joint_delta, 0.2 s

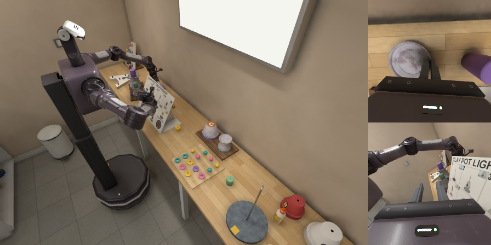R joints 83 74 -121 126 12 34 86, 373 -39 275, 8 100 -3, 90 -9 -42, 33. L joints 85 27 -123 45 -50 17 111, 658 320 28, 17 -2 -98, -12 -99 0, 5. Torso joints 788. Base. Camera 12 -1211 1034, 38 63 -68, 84 -55 -4

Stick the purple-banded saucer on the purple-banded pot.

R500500500501500500500500 L511511505516494499499495
